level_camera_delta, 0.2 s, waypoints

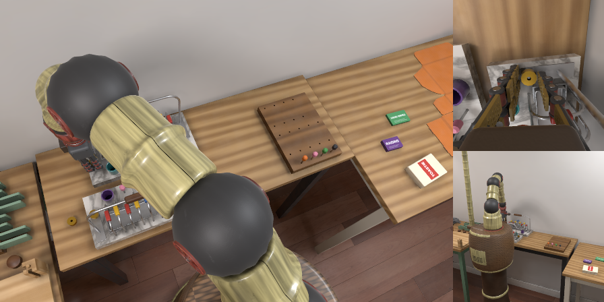R -317 976 442, -1 100 6, -35 -6 93, 30. Base. Camera 1005, 9 89 45, 99 -10 0

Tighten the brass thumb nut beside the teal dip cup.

R500500500500440496500 B500500500
